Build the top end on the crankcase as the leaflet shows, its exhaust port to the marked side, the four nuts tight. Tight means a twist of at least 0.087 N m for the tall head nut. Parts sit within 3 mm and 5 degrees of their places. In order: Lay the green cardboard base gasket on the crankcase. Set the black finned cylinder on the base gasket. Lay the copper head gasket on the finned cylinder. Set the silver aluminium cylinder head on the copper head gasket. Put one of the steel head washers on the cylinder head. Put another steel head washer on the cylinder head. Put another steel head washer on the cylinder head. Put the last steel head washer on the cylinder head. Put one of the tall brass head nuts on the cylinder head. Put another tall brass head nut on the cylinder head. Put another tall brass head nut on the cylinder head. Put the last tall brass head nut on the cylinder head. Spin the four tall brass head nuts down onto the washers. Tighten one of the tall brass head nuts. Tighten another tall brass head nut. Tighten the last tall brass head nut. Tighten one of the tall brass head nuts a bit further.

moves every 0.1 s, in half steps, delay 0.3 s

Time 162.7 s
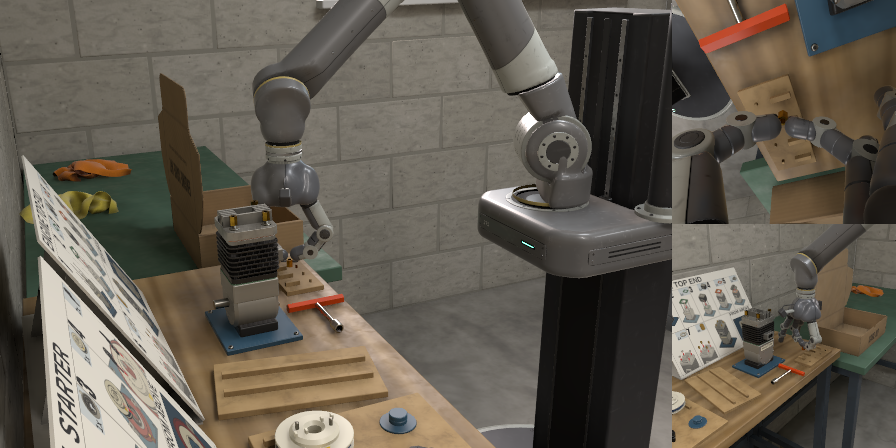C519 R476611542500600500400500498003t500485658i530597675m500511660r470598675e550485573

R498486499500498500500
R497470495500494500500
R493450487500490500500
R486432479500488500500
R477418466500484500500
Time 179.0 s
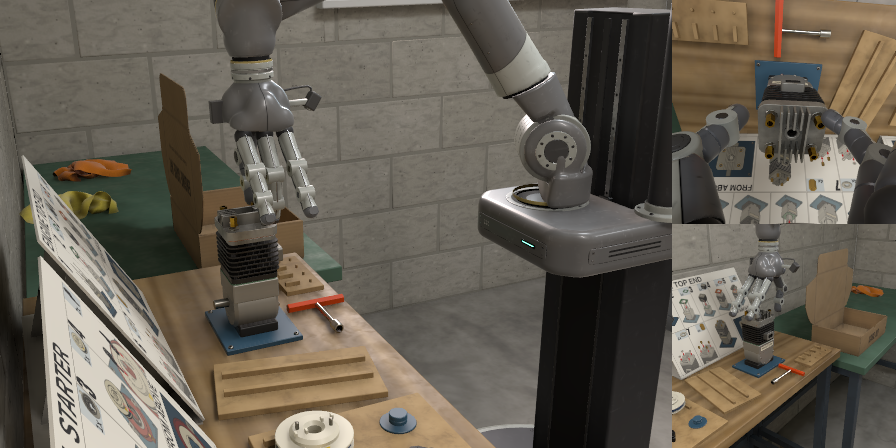C519 R465575509501600499540498408079t500450676i530625657m500552678r470624657e540490572

R454498452
R489504442m500493499
R530498470m500498500
R556496507
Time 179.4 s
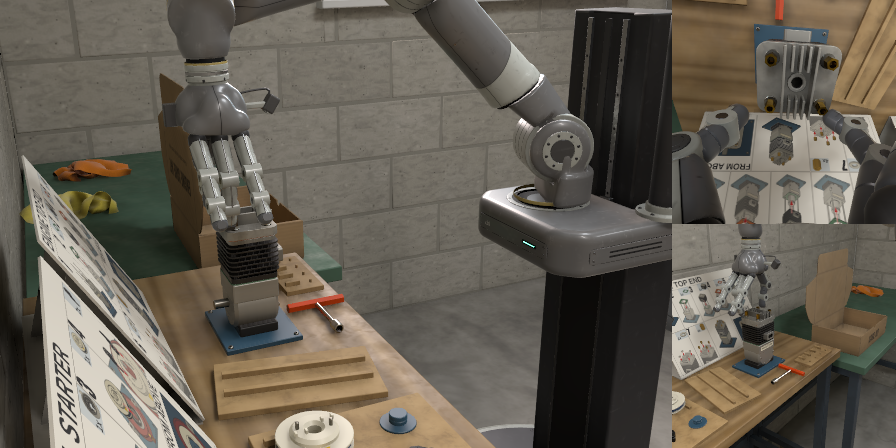C519 R452575502502600499540498408075t500450676i530625657m500549678r470624657e528500564

R566496529m500501500e550454541
R580500527
R576496519t500504500
R563500528
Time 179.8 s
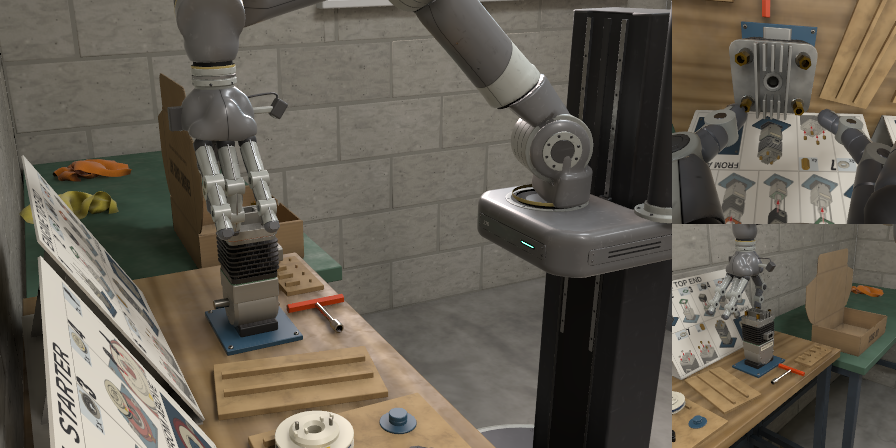C519 R461576501501600499540499408077t500447676i530625657m500547678r470624657e534494567

R546502548
R514496557t500507499
R470500530t500502500
R440502496
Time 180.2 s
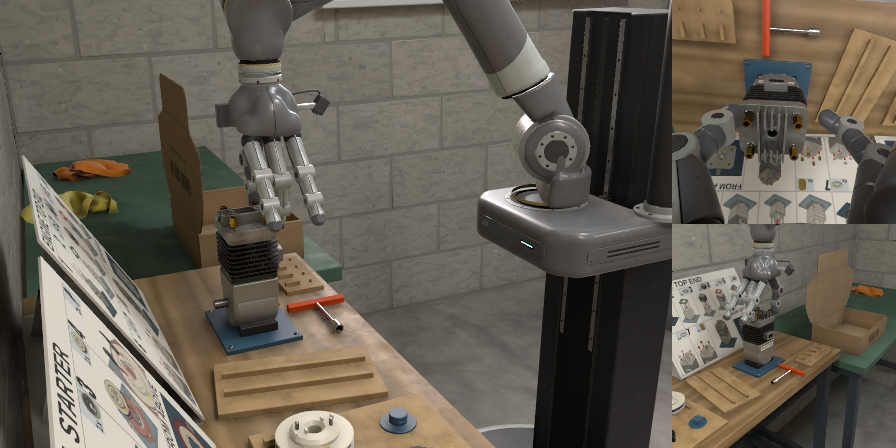C519 R475575508500600499540499408076t500448676i530625657m500548678r470624657e547486573

R433502475
R424500474m500496500
R428504477m500494500
R438500470m500498500
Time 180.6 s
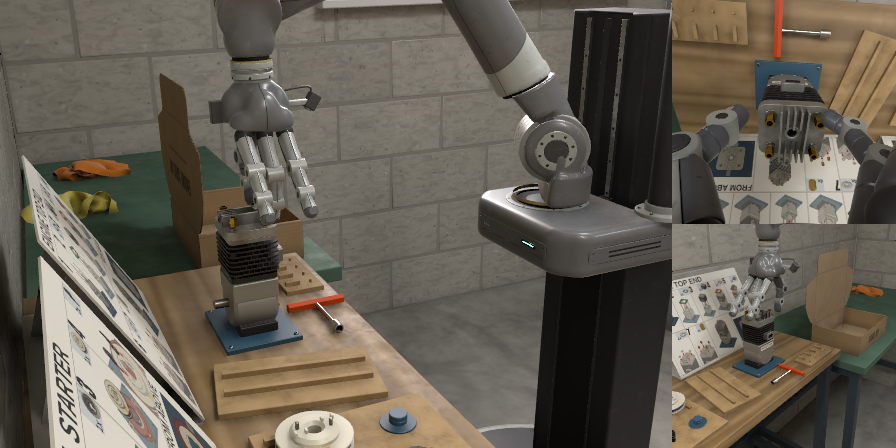C519 R468575510501600498540498409080t500450676i530625657m500554678r470624657e544488573

R452498451
R486504443m500493500
R530498470m500498500
R559496506e539462531
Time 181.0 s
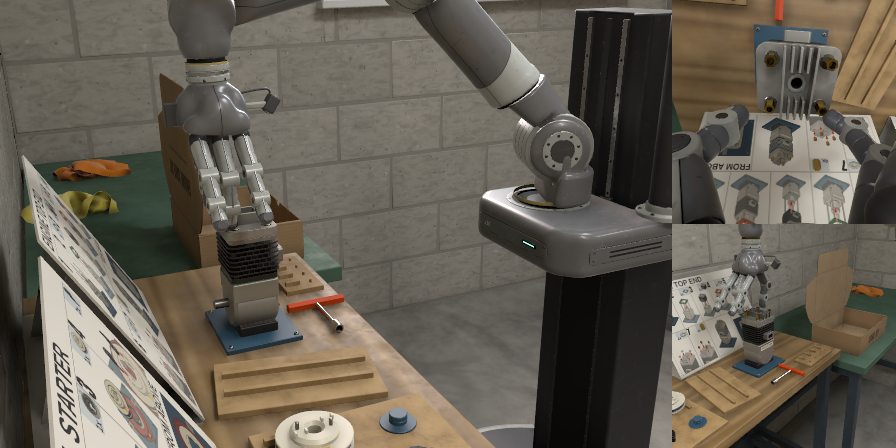C519 R452575502502600499540498408075t500450676i530625657m500549678r470624657e528500564

R567496527m500501500
R580500527
R576496519t500504499
R563500528
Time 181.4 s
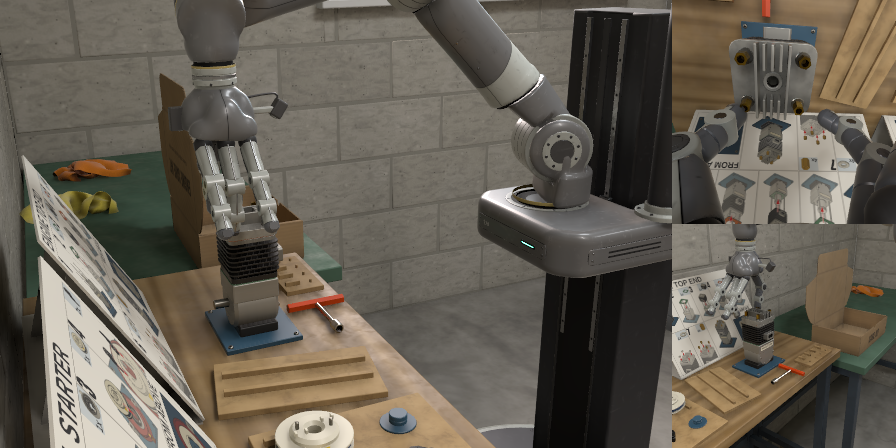C519 R461576501501600499540499408077t500447676i530625657m500547678r470624657e534494567

R549502551
R516496557t500507500
R470500530t500502500
R439502495
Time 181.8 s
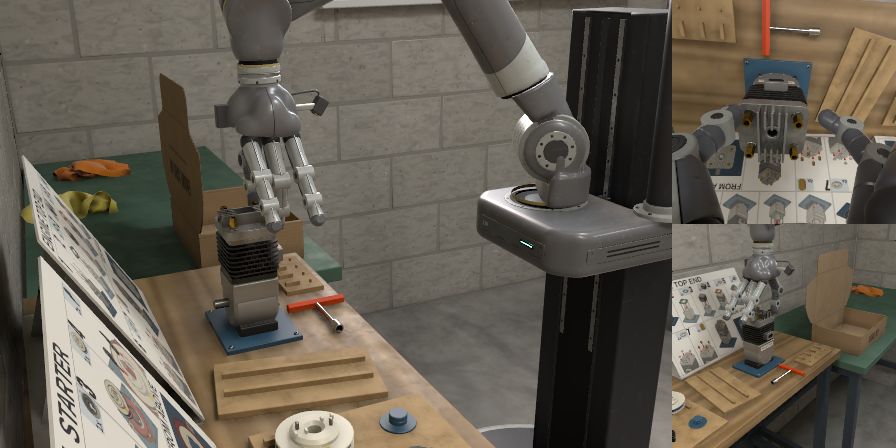C519 R475575508500600499540499408076t500448675i530625657m500548678r470624657e547486573

R433502475
R424500474m500496500
R426502477
R438500470
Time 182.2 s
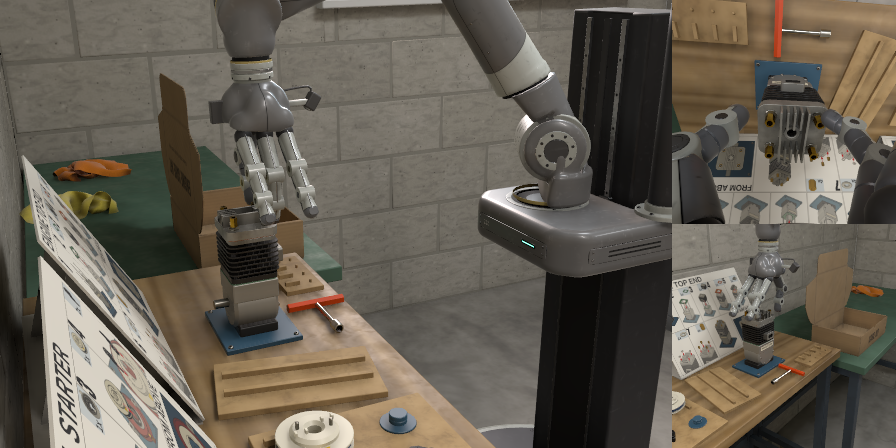C519 R465575509501600499540498408079t500450676i530625657m500552678r470624657e540490572

R454498452
R488504444m500493499
R529498469m500498499
R556496507e537464530
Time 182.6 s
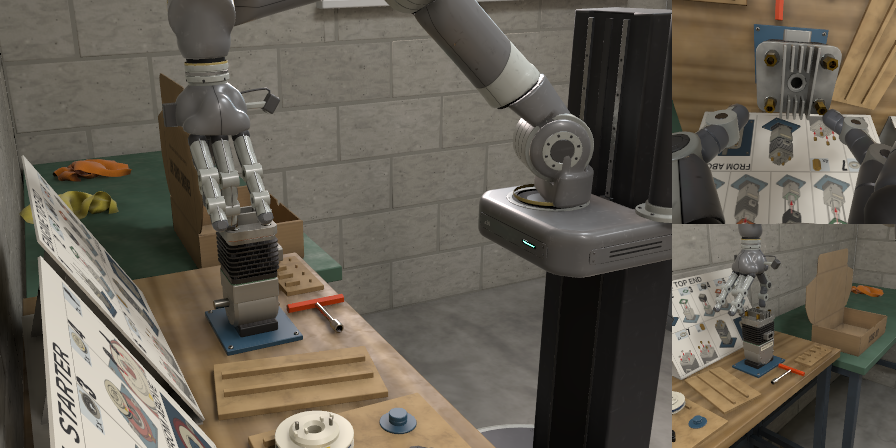C519 R452575502502600499540498408075t500450676i530625657m500549678r470624657e528500564

R567498527m500501500
R580500527t500502500
R576496519t500504500
R563500528
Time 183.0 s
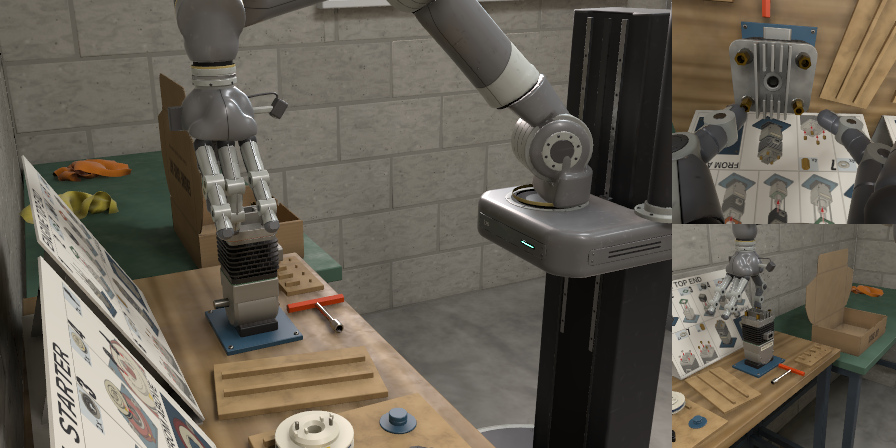C519 R461576501501600499540499408077t500447676i530625657m500547677r470624657e534494567

R547502550
R519494560t500507500
R499500544t500502500
hold
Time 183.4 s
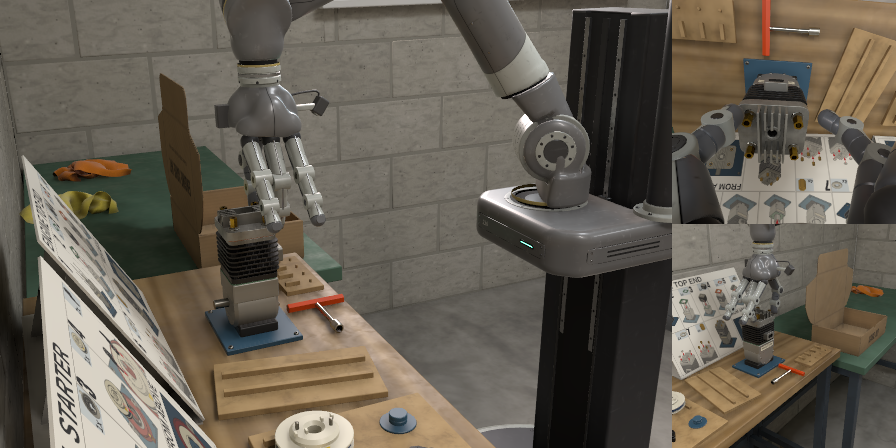C519 R475575508500600499540499408075t500448676i530625657m500547678r470624657e547486573

R500500500
hold
hold
hold
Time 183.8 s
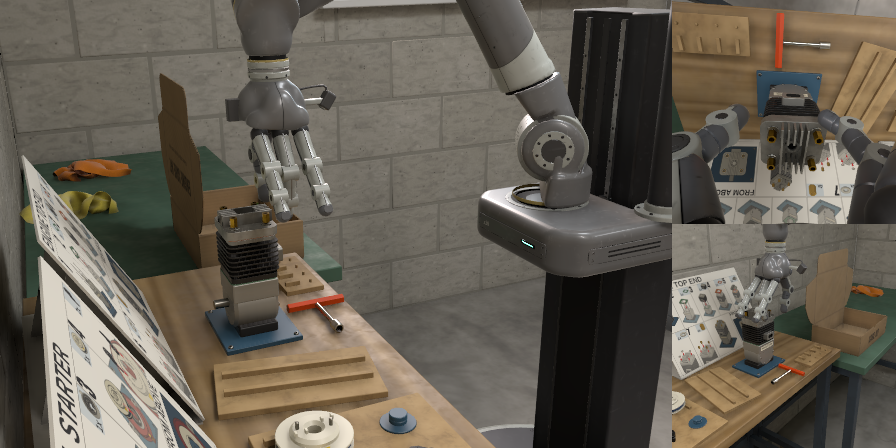C519 R475575513501600499540498408073t500450676i530625657m500547678r470624657e549484575

R498500499
hold
hold
hold
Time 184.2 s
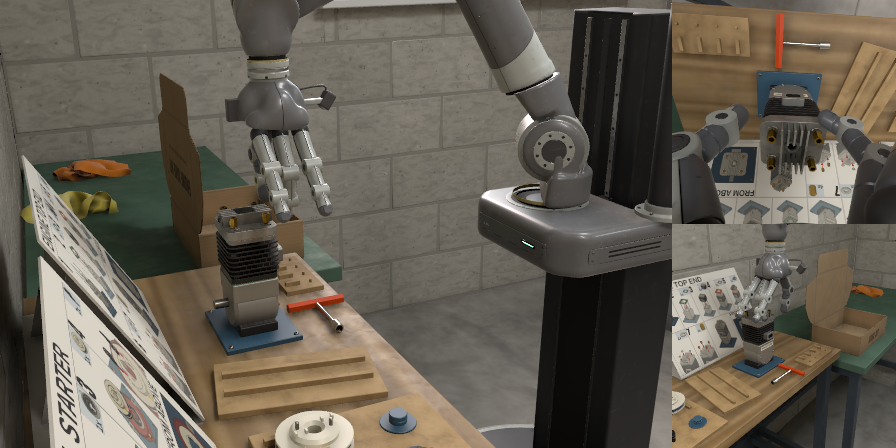C519 R474575514501600499539498408073t500450676i530625657m500547678r470624657e549485575

R473498487
R445498476
R433504473
R422500475
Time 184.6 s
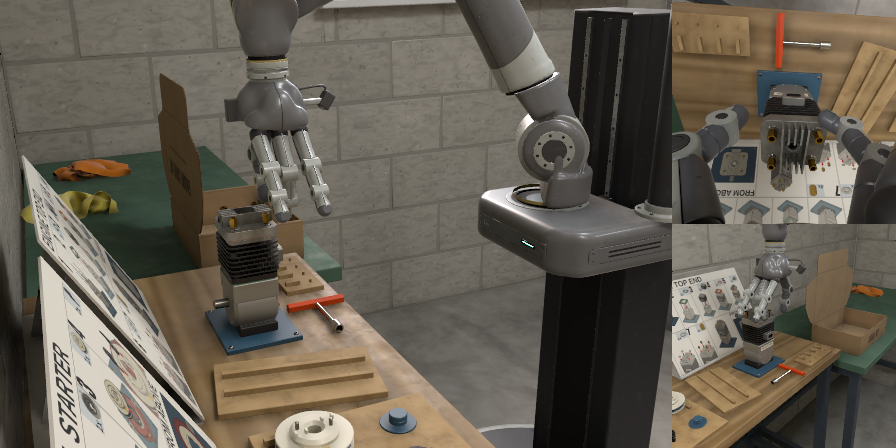C519 R472575513500600499539499408073t500450676i530625657m500547678r470624657e547486574

R428502477m500494500
R440500471m500498500
R454498452m500495500
R489504442499502502500m500493500
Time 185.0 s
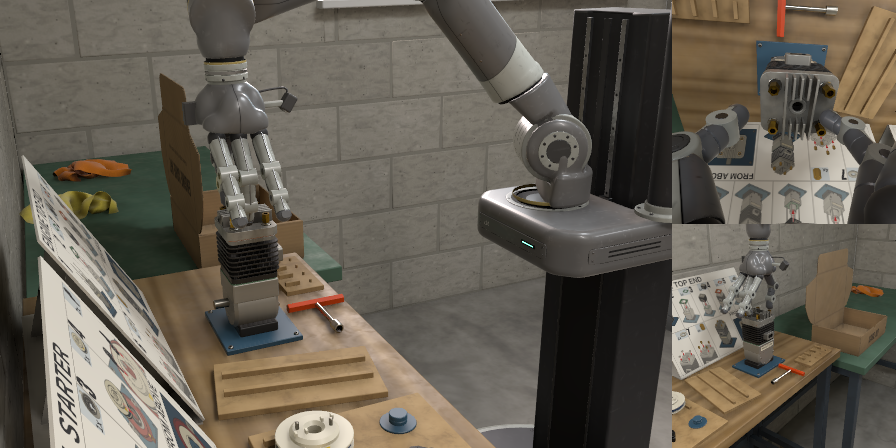C519 R458575507503600499540498409078t500450676i530625657m500552678r470624657e533495569

R530500470m500498500
R558498508e539464531
R567496527m500501500
R580500525
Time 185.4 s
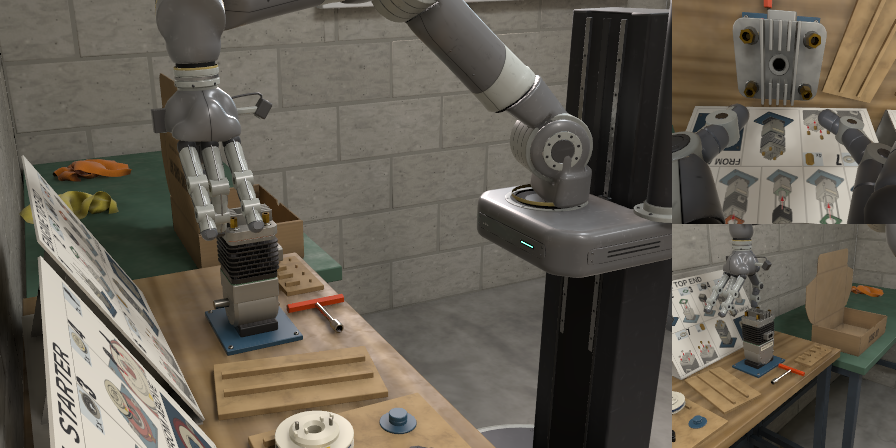C519 R455575497501600499539498408073t500450676i530625657m500547678r470624657e529499563

R578496520t500504500
R562500530
R545502550
R514496557t500507500
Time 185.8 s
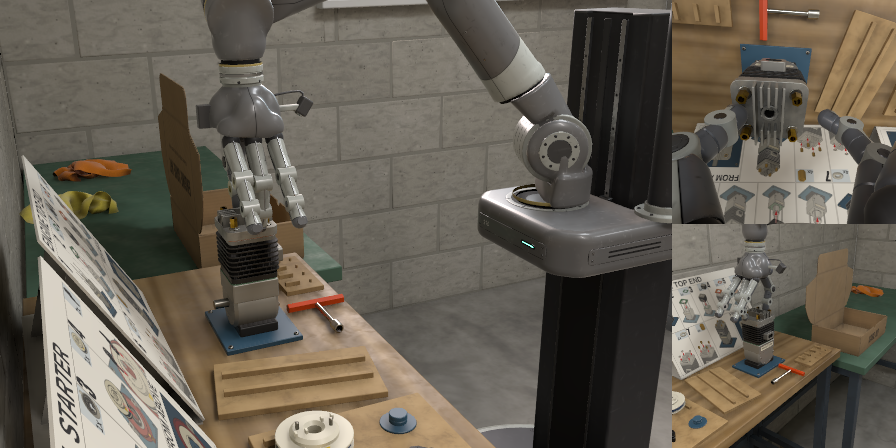C519 R469575503499600499540499409079t500445676i530625657m500548678r470624657e541489570

R469500532t500502500
R440502496
R433502473
R422500473
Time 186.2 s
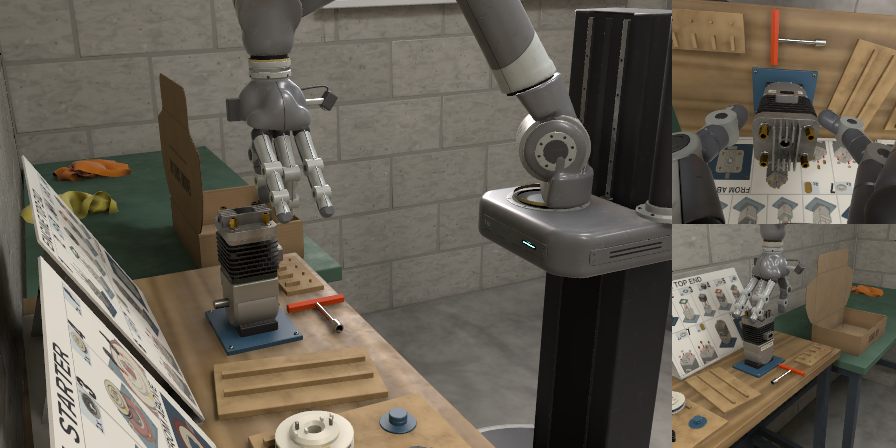C519 R472575513500600498540498408074t500451676i530625657m500548678r470624657e547486575

R426504477m500494500
R438500470m500498500
R454496452m500495500
R488504444m500493500
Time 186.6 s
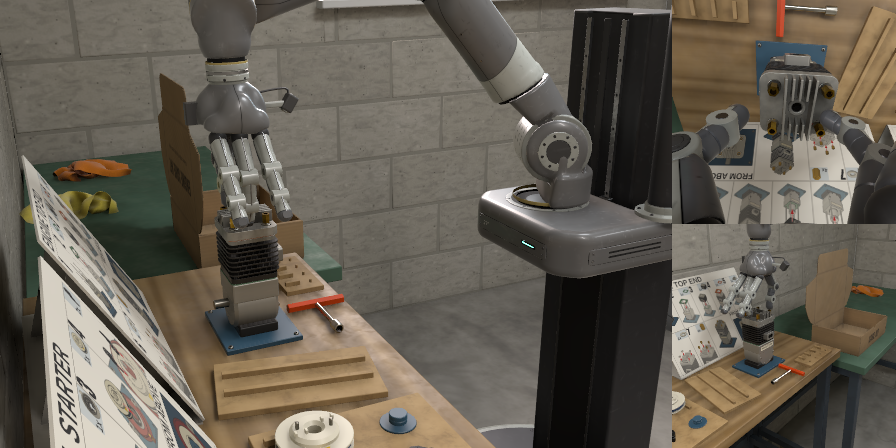C519 R458575507503600498540497409078t500451676i530625657m500552678r470624657e533495569

R530498470m500498500
R557496505e537464530
R567498527m500501500
R578500526
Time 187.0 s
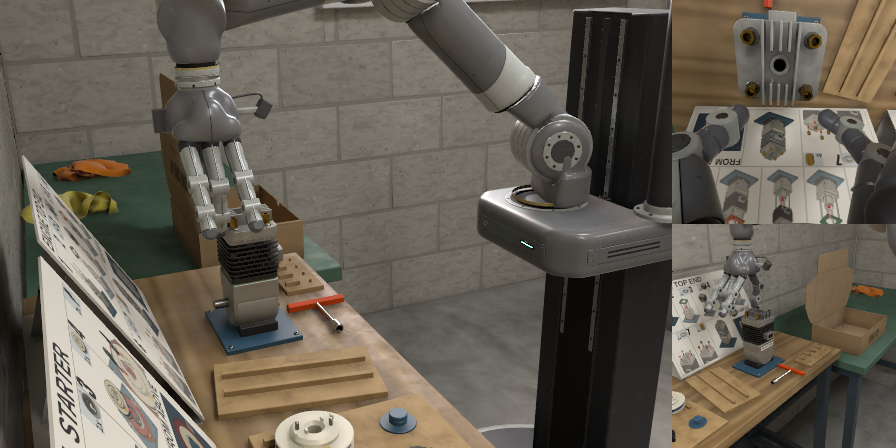C519 R455575497501600499539498408073t500451676i530625657m500547678r470624657e529499563

R576496519t500504500
R562500530
R547502550
R514496557t500507500
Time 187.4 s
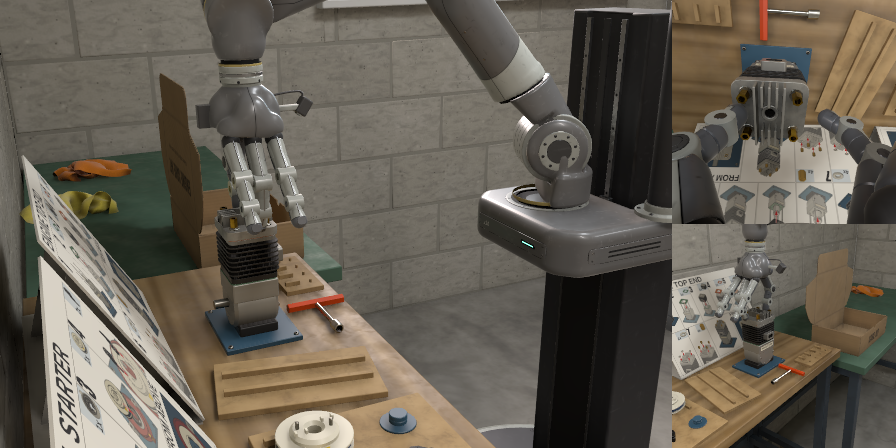C519 R468575503498600498541499409078t500446676i530625657m500548678r470624657e541489571

R470500530t500502500
R440502496
R433502475
R422500473m500496500
